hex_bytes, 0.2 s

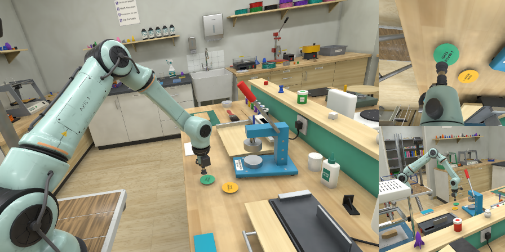R -10 517 721, -1 100 0, 93 1 38, 40. Camera 1423, -5 39 92, 99 13 0

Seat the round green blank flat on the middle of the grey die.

7F87F98C37F57E77FEFFF
